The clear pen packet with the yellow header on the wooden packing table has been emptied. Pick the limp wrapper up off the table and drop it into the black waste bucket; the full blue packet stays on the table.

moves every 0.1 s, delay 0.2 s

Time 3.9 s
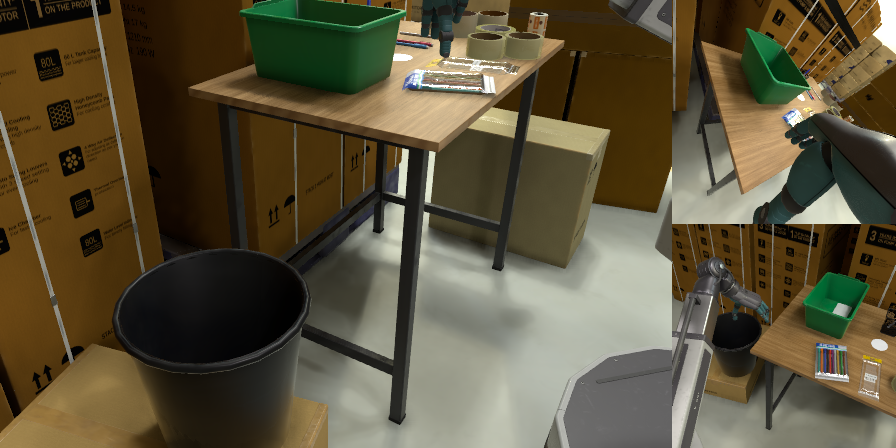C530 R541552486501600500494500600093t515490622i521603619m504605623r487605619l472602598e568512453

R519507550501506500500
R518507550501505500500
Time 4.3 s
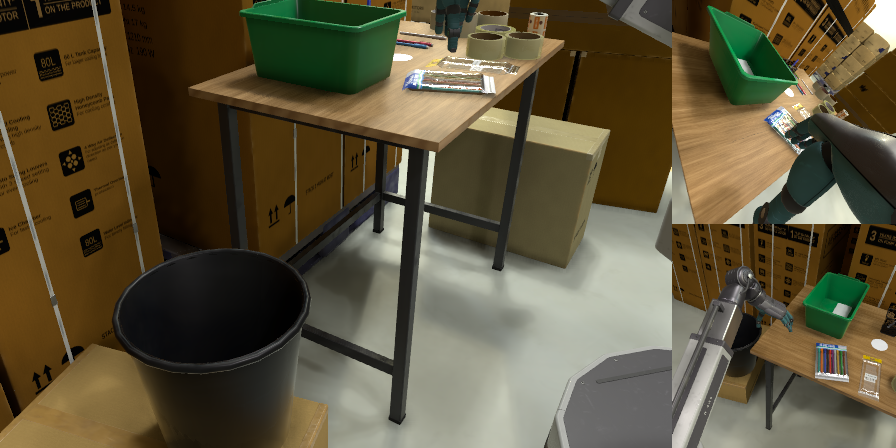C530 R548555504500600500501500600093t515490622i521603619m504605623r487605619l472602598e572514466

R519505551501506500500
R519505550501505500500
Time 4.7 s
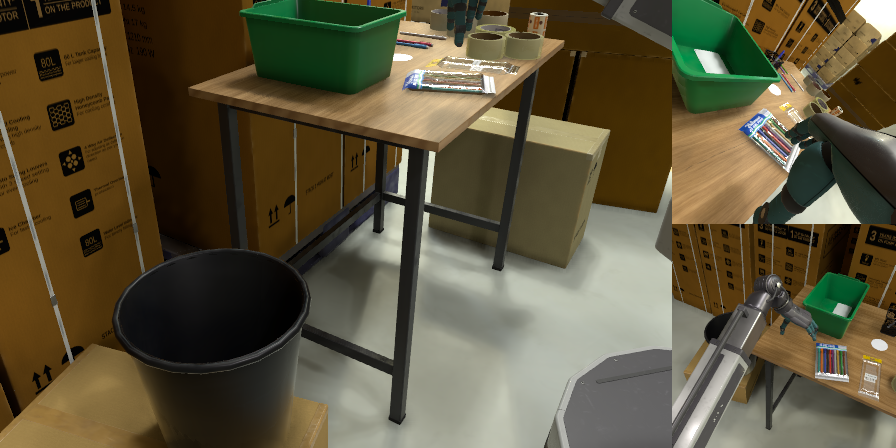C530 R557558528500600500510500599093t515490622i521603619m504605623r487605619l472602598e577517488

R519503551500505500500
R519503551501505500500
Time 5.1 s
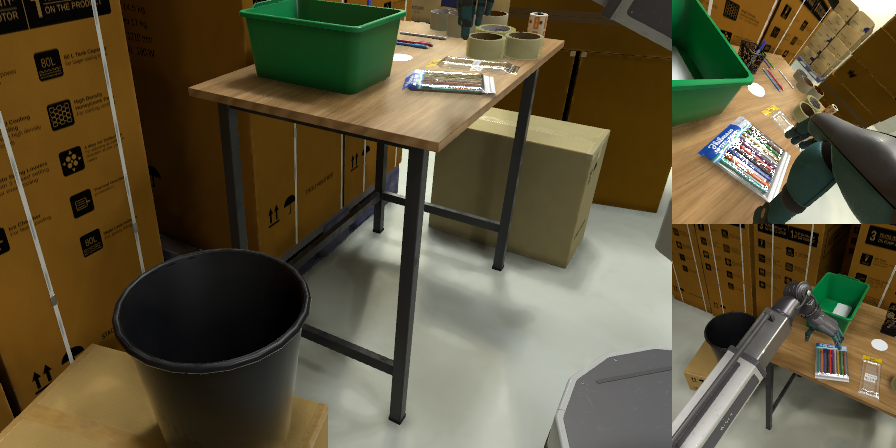C530 R565559550500600499518501598093t515490622i521603619m504605623r487605619l472602598e581518507

R520502551501506500500
R519502550501505500500
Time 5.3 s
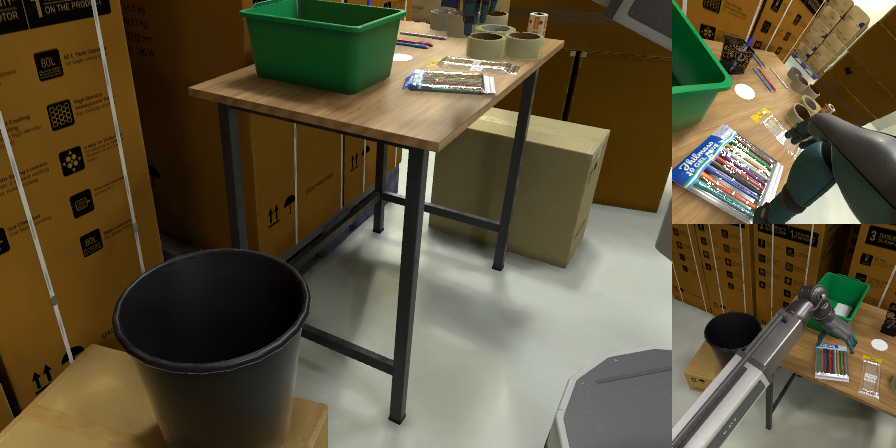C530 R569560561500600499523501597093t515490622i521603619m504605623r487605619l472602598e583518517

R519503551501505500500
R518505548501505500500
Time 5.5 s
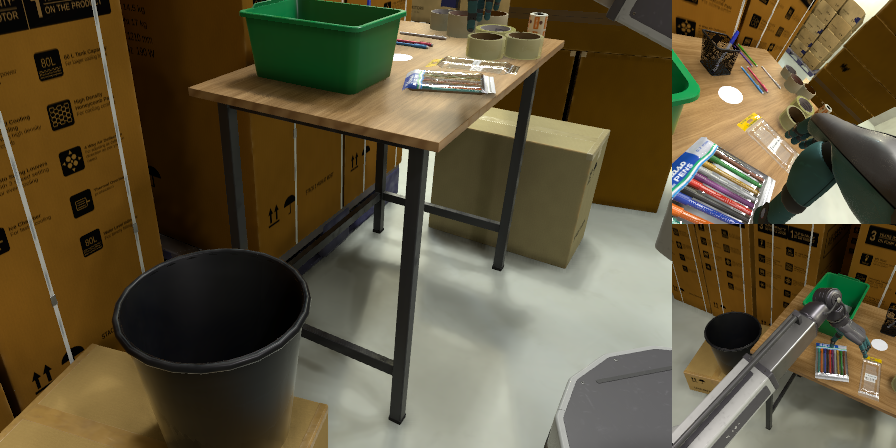C530 R573560571500600499526501596093t515490622i521603619m504605623r487605619l472602598e585518526

R516506543501505500500
R512509533500504500500
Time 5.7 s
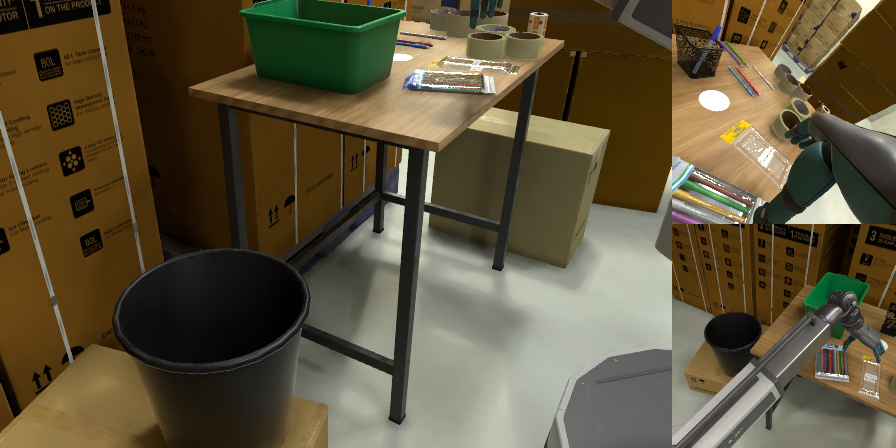C530 R577562582500600500530501595093t515490622i521603619m504605623r487605619l472602598e587519536

R508513522500503500500
R505511511501502500500
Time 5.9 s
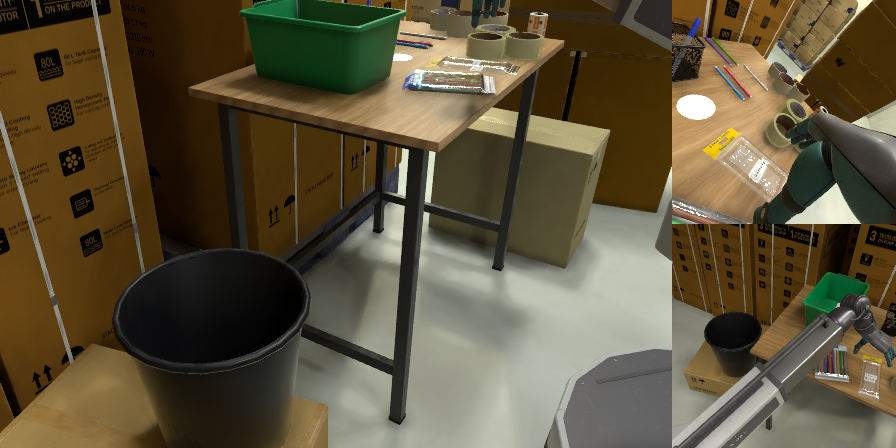C530 R579563589500600499533501594093t515490622i521603619m504605623r487605619l472602598e588520543

hold
R501500501
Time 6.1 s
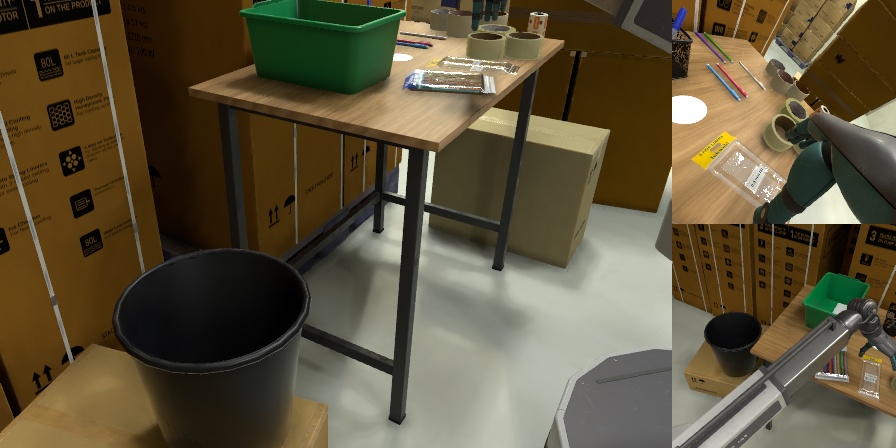C530 R580566592500600499534501594093t515490622i521603619m504605623r487605619l472602598e588523545

hold
hold
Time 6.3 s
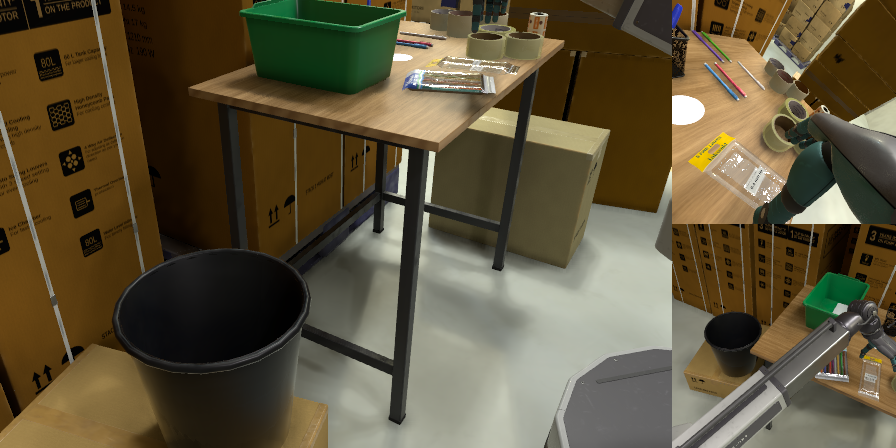C530 R581566592500600500535500594093t515490622i521603619m504605623r487605619l472602598e588523545

hold
R501511500
R502522500500501500500
R503532500500502500500
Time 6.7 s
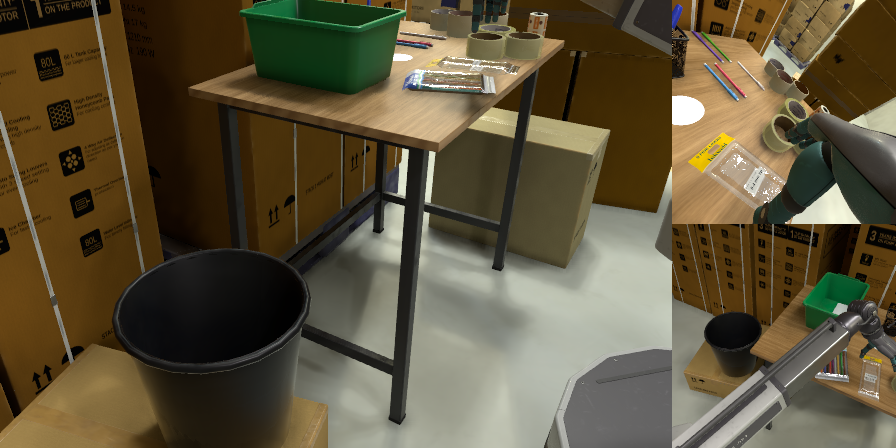C530 R581566592500600500535500594093t515490622i521603619m504605623r487605619l472602598e589524545

R503536499500502500500
R502534500
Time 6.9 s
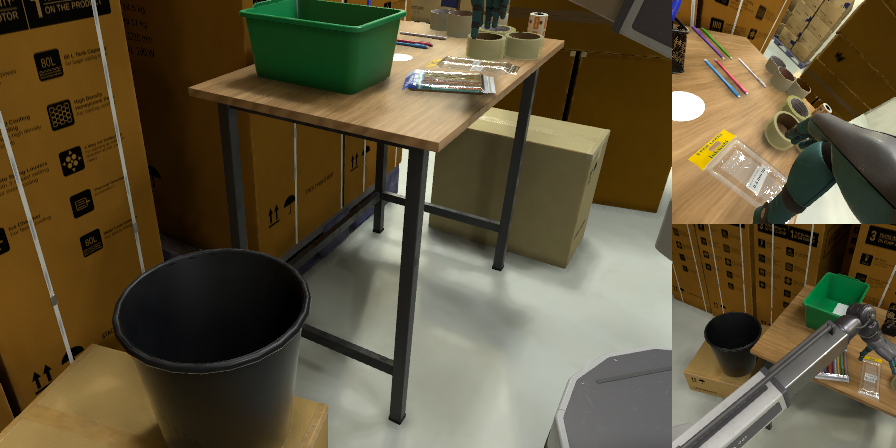C530 R581572592500600500536500593093t515490622i521603619m504605623r487605619l472602598e589530545

R501527500500501500500
R501518500
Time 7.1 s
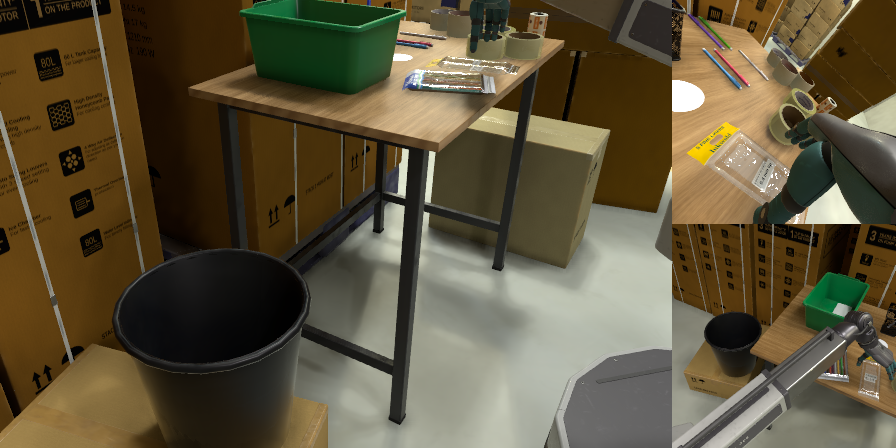C530 R581579592500600500537500593093t515490622i521603619m504605623r487605619l472602598e589534545

R501512500
R501506501
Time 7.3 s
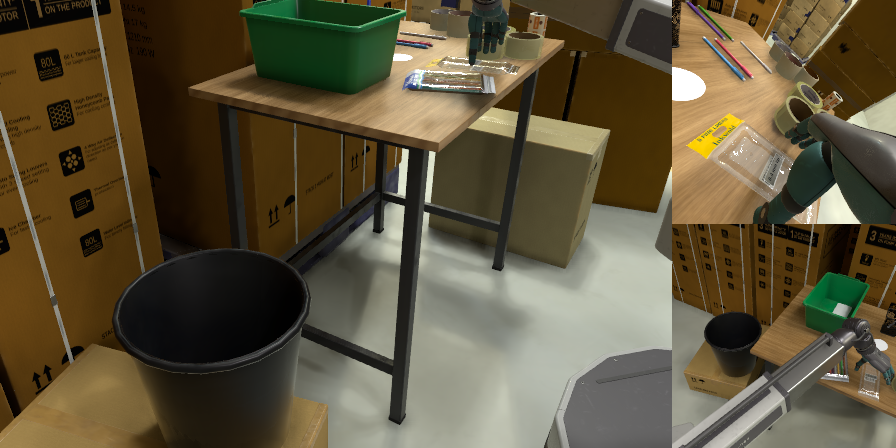C530 R581586592500600500537500593093t515490622i521603619m504605623r487605619l472602598e589541544

hold
hold
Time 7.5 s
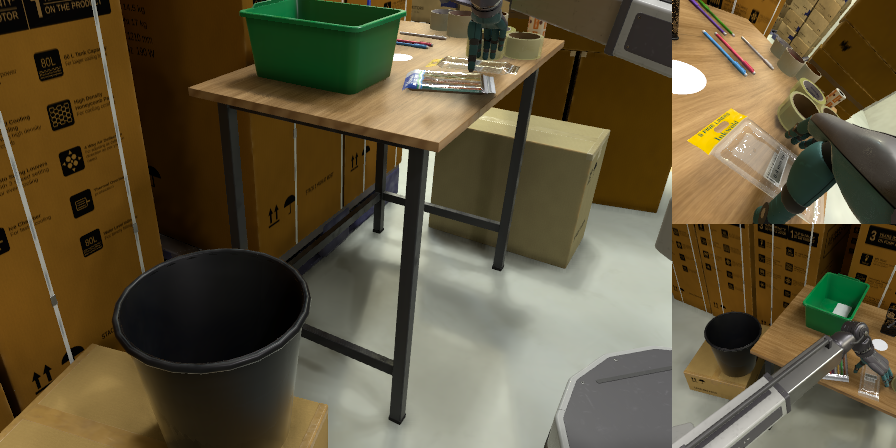C530 R581588592500600500537500593093t515490622i521603619m504605623r487605619l472602598e589542544

hold
hold
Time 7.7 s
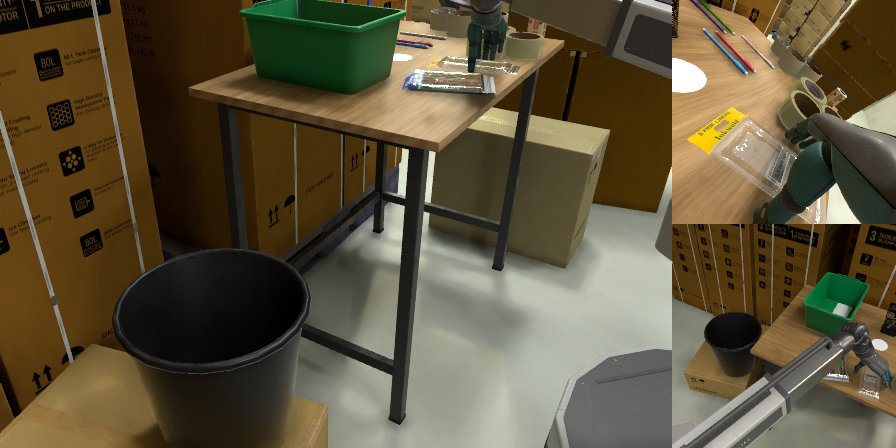C530 R582588592500600500537500593093t515490622i521603619m504605623r487605619l472602598e589542545

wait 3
Rt502514500i500487504m500488501r499500499l500490505
Rt503518502i500482504m500481501r499489503l497489505
Rt504532503i502487503m499483501r497481504l496484506
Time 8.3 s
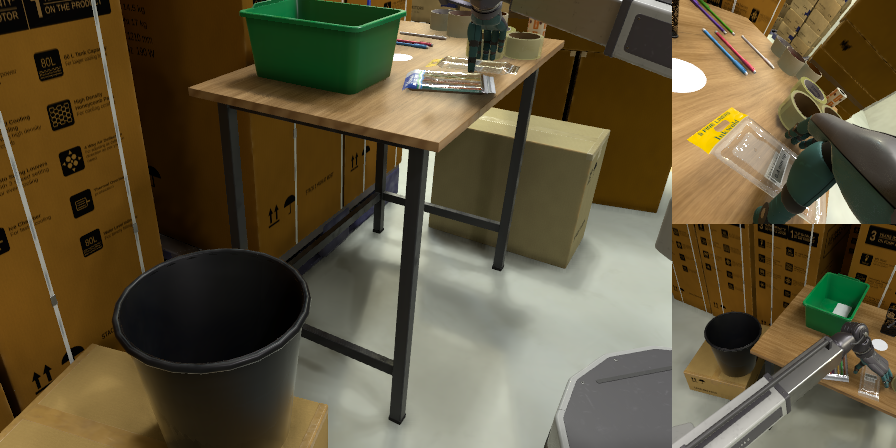C530 R582588592500600500537500593093t515490622i521603619m504605623r487605619l472601599e589542545

Rt504538500i502482502m499487502r497481503l495490504
Rt503533498i501485501m499489501r499481502l495492503
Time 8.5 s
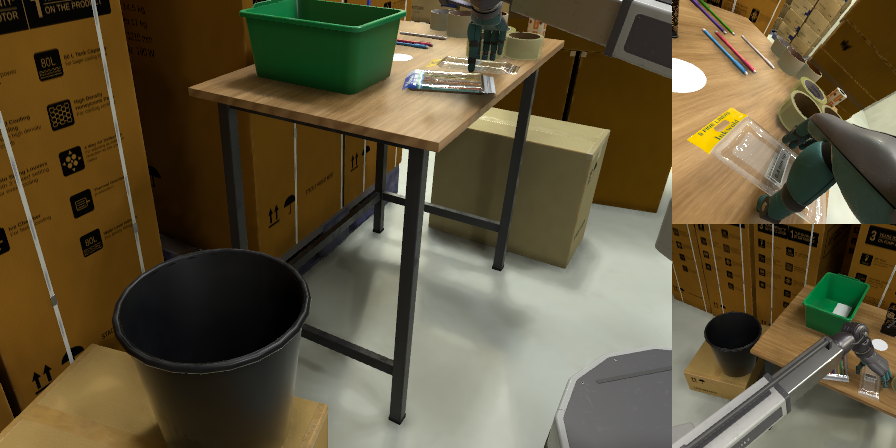C530 R582588592500600500537500593066t517508624i522588623m504589624r486596622l469590604e589542545

R501500501t503528495i500485500m500488500r501481500l496492502
Rt502514496i499483498m500487499r502482499l499490502
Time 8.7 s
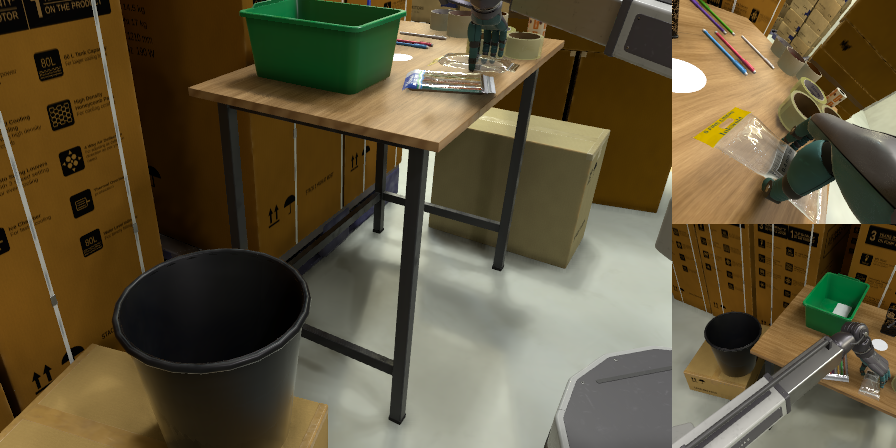C530 R582588592500600500537500593034t520532624i523579624m503583625r484584623l466584606e589542545

Ri499485498m500487499r502482497l501490502
Rm501488499r502483496l503492501
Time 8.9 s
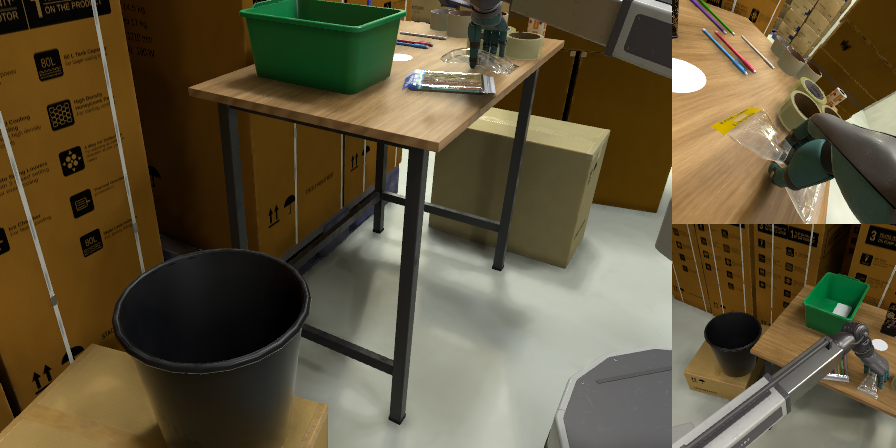C530 R582588592500600500537500593018t521542622i523573624m503577625r485575623l464580607e589542545

Ri499490498m501488498r502487496l504491501
Ri499490498m501488498l504491500
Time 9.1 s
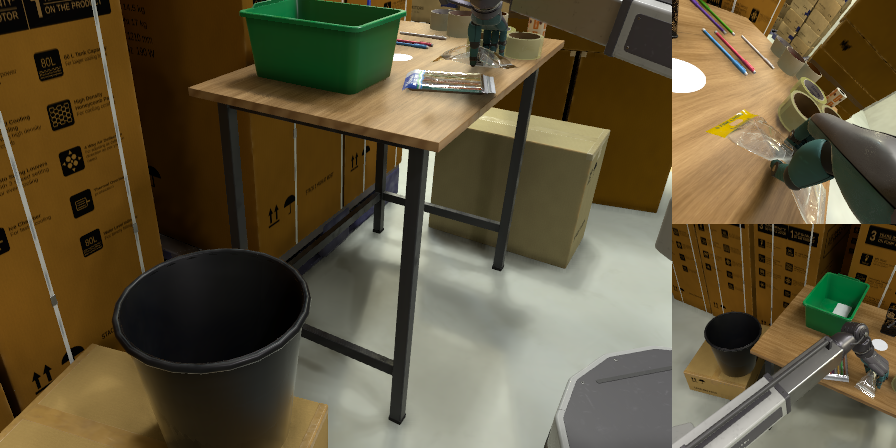C530 R582588592500600500537500593004t522545620i522561622m503567624r487562621l465573608e589542545

Ri499490498m501488497l504492500
Rl504492499
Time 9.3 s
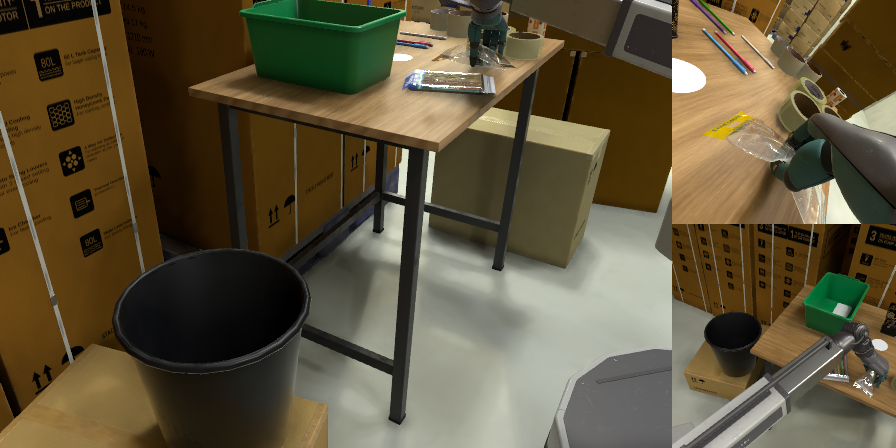C530 R582588592500600500537500593000t522544621i522558622m504560623r488555619l468567608e589542545

R501496500t500502499r500499500l503493499
R501489500500499501500i499495498
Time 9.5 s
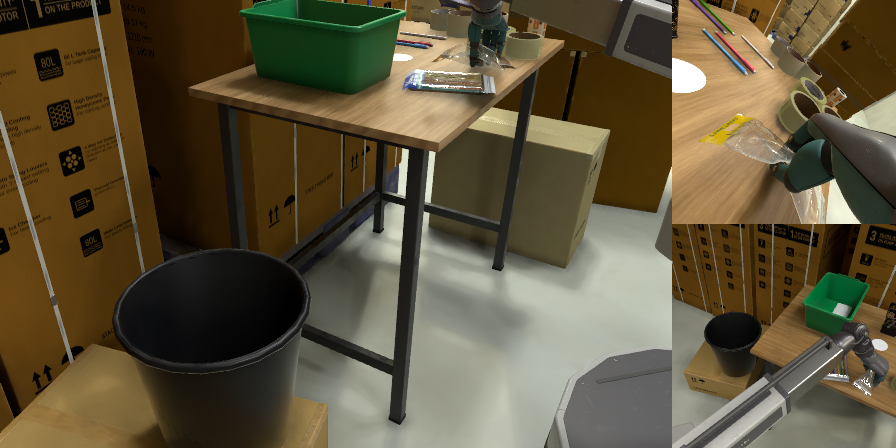C530 R582588592500600500537500593000t522542621i521556621m505553621r488554618l470563608e589542545

R501479501500497501500l501496500
R501471500500496501500l501497500
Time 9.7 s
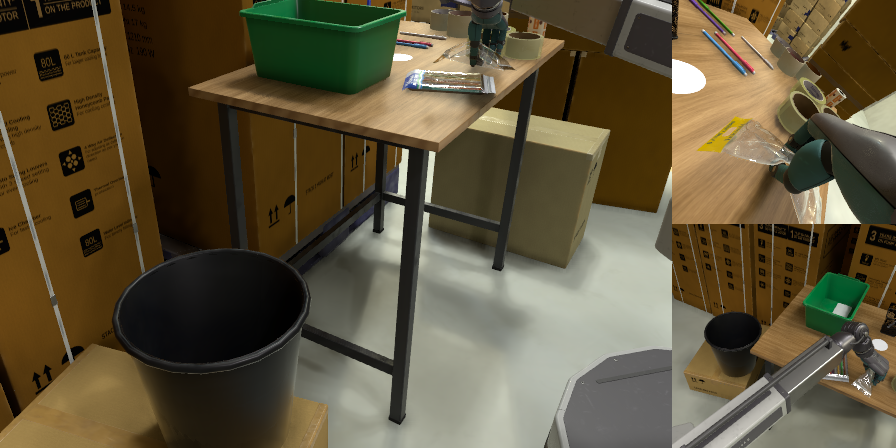C530 R582587592500600500537500593000t521541621i521556621m505552621r488554618l472559607e589541545

R500468493500496501500l501499500
R500471480501495501500l500501500
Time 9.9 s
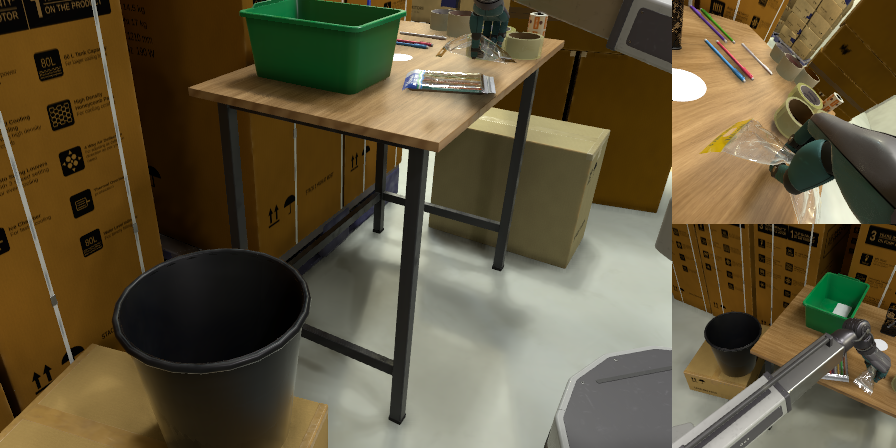C530 R582580592499600500534500594000t521541621i521556621m505552621r488554618l472557607e590535544

R499478472501495501500
R498486471500496501500
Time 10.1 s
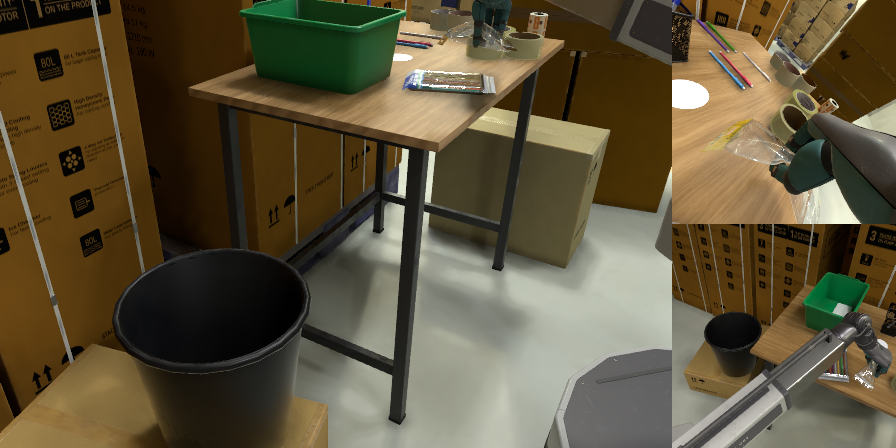C530 R581573588498600501531499595000t521541621i521556621m505552621r488554618l473557607e591529540

R498492479500497500500
R499497491
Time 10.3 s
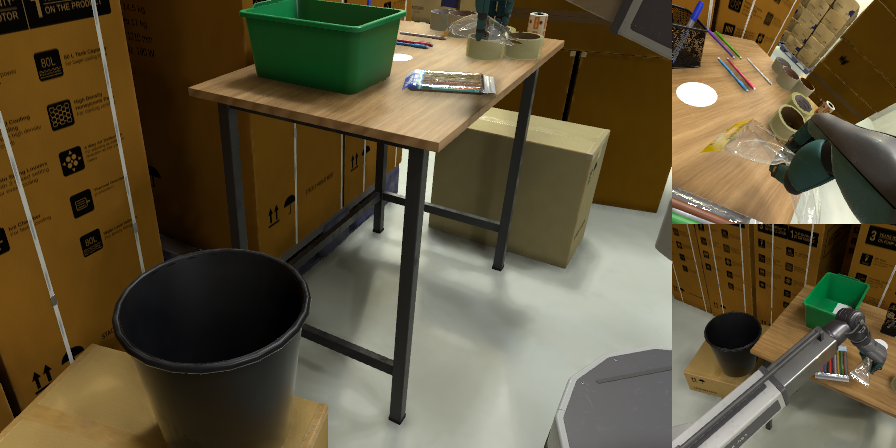C530 R581570583498600502528499596000t521541621i521556621m505552621r488554618l472557608e592528537

hold
R501500501
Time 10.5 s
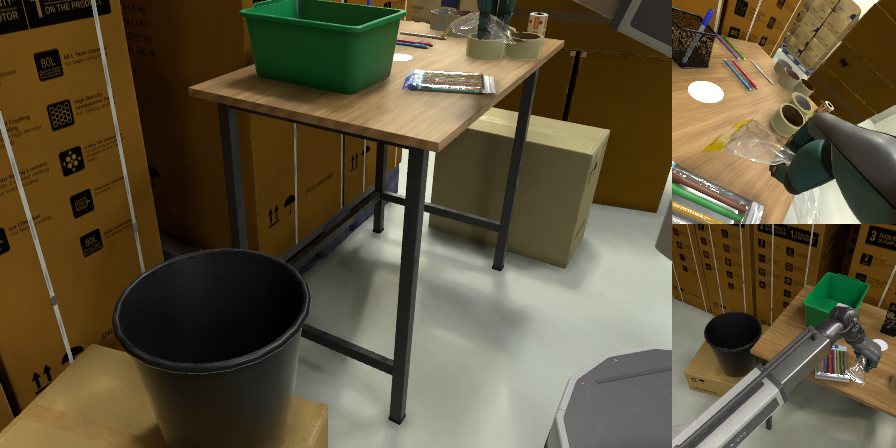C530 R581569579498600502526499596000t521541621i521556621m505552621r488554618l472557608e593526531

hold
R500500499
R498497491500499501500
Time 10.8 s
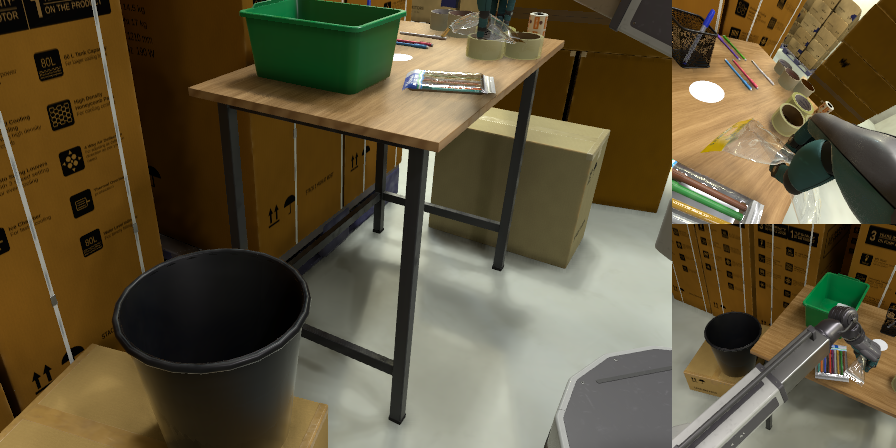C530 R581569579498600502526499596000t521541621i521556621m505552621r488554618l472557608e593526531

R495494480500497501500
R490491468500495501500
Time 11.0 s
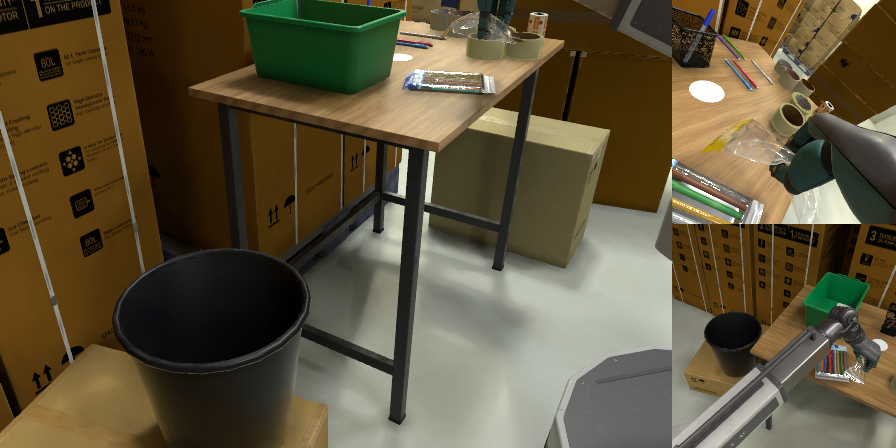C530 R580569579498600502526499596000t521541621i521556621m505552621r488554618l472557608e592526531

R485490459501494501500
R480489454501494501500
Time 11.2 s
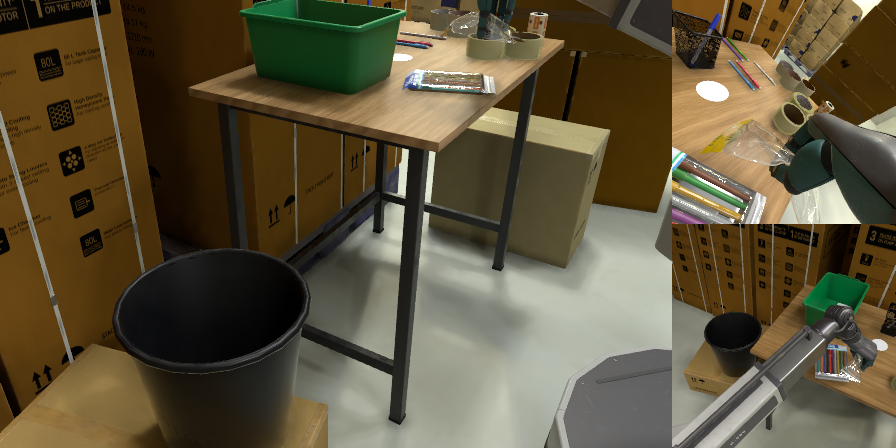C530 R579567573497600502524499597000t521541621i521556621m505552621r488554618l472558608e592525523

R477489453500493501500
R473489454500493501500
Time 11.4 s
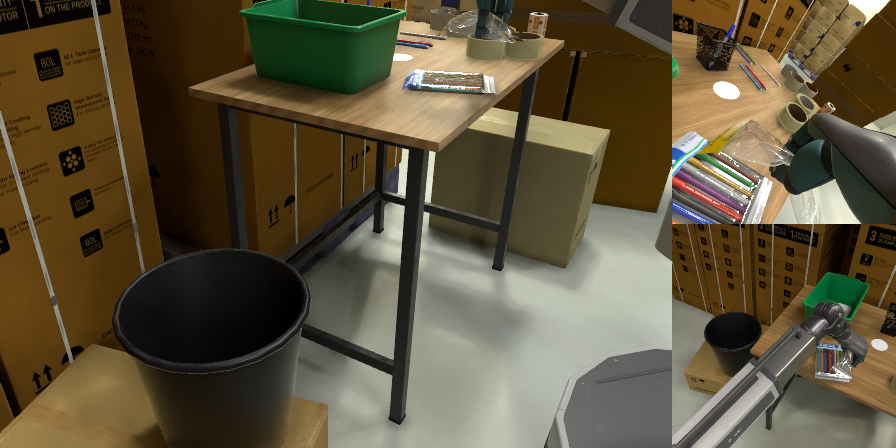C530 R575565563496600503519498598000t521541621i521556621m505552621r488554618l472558608e591523514

R470490455500493502500
R468491457500493502500
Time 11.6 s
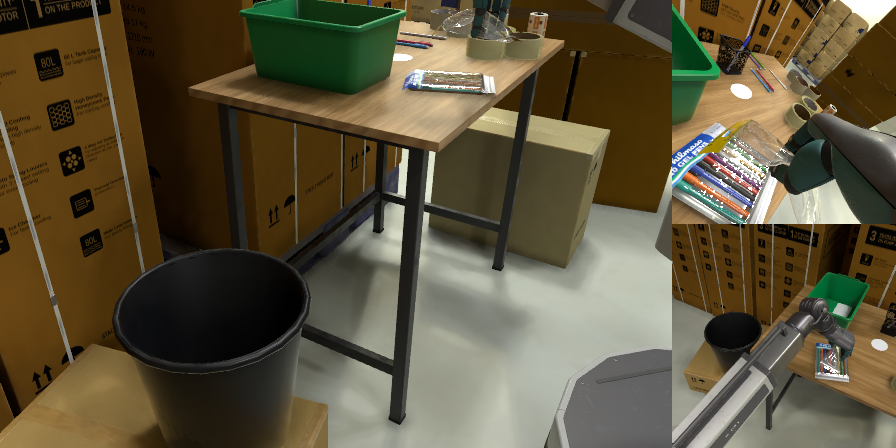C530 R571563555496600503515497599000t521541621i521556621m505552621r488554618l472558608e590523509

R467492458500493501500
R464493459500493501500
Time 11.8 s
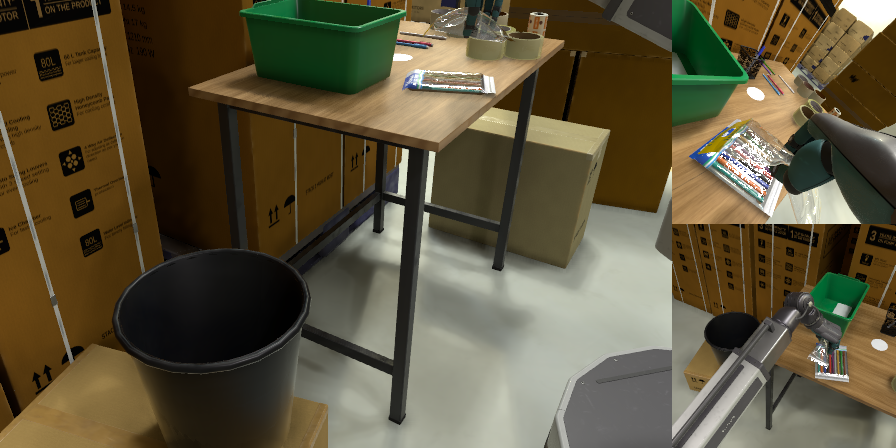C530 R563561543494600504509497600000t521541621i521556621m505552621r488554618l472558608e584520496

R462495460500493502500
R461497461500493502500
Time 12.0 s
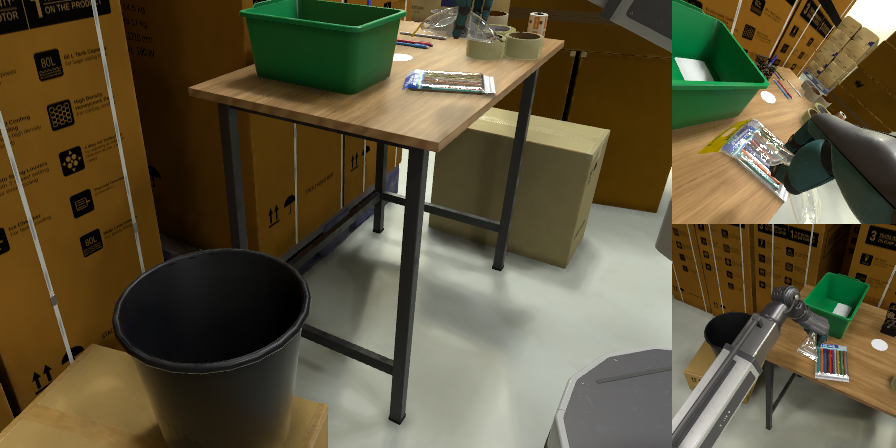C530 R555559533493600504504496600000t521541621i521556621m505552621r488554618l472558608e579519489

R461498463500493501500
R459501464500493502500
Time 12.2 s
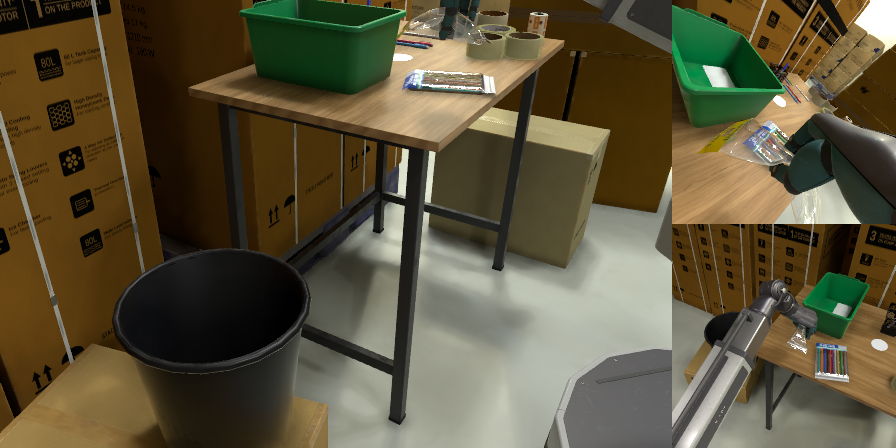C530 R547558524492600504499496600000t521541621i521556621m505552621r488554618l472558608e574519482

R458503464500493502500
R458506465500492502500
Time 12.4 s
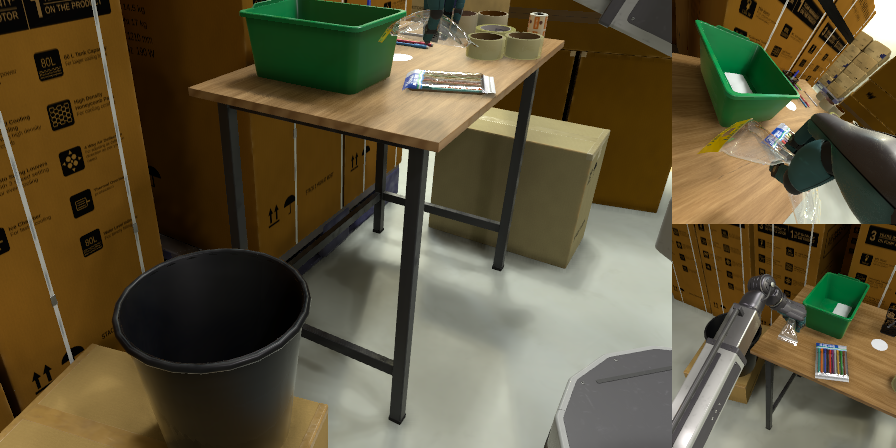C530 R540558518492600505495495600000t521541621i521556621m505552621r488554618l472558608e571519478

R459508467501492502500
R458510467501493502500
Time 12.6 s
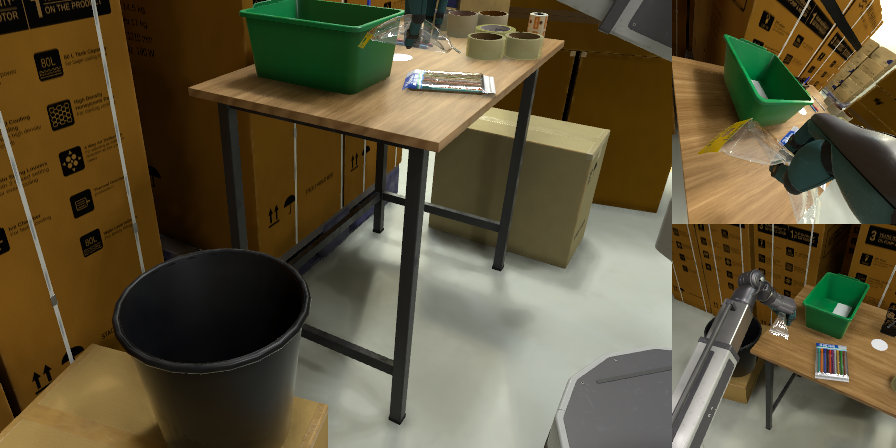C530 R529559508490599505489494599000t521541621i521556621m505552621r488554618l472558608e561520469

R457513468500493502500
R457516470500493502500
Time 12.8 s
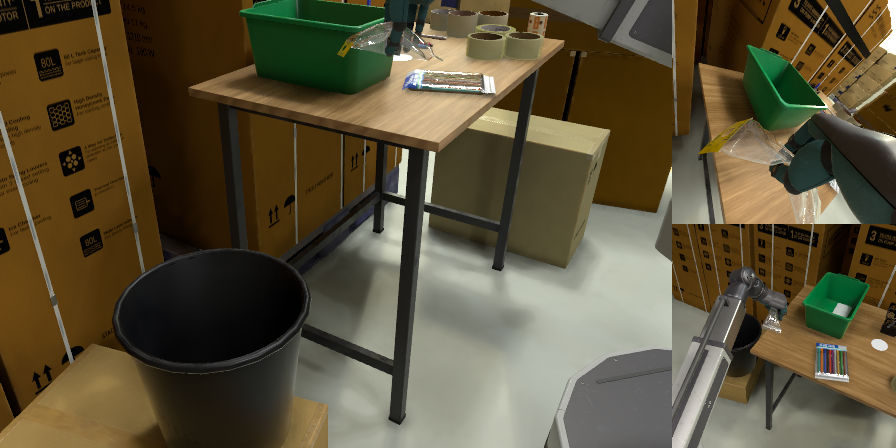C530 R520561501489599505483493598000t521541621i521556621m505552621r488554618l472558608e555522463

R459518471500493502500
R459522471501493502500
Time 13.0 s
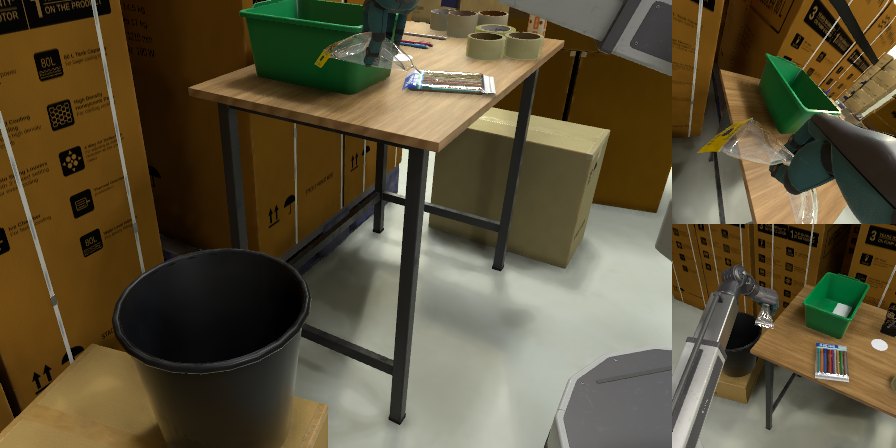C530 R512563495488599505479493598000t521541621i521556621m505552621r488554618l472558608e551523460

R460524472501493502500
R461527473500493502500
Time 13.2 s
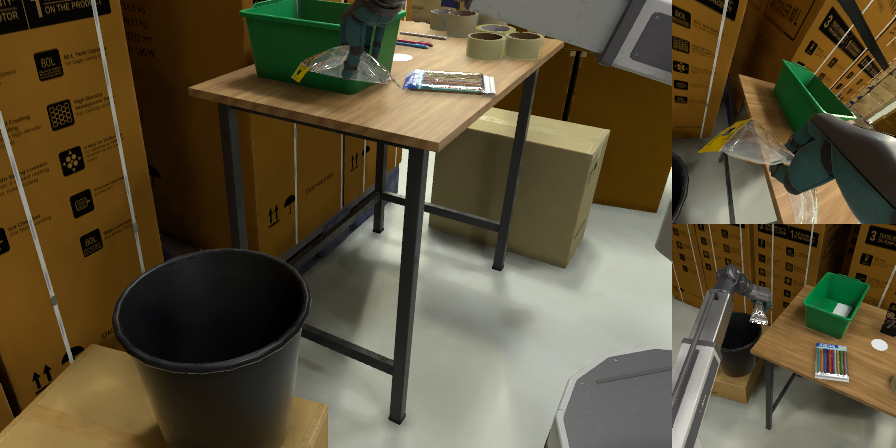C530 R503567488487599505475492596000t521541621i521556621m505552621r488554618l472558608e544527455

R462530474500493502500
R464533476501492502500
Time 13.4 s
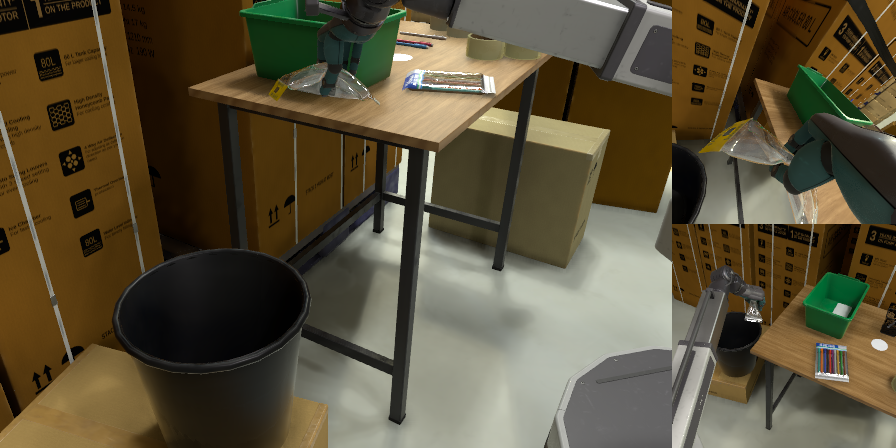C530 R494572482486599505470491595000t521541621i521556621m505552621r488554618l472558608e538531450

R466535477501492502500
R467537478500493502500
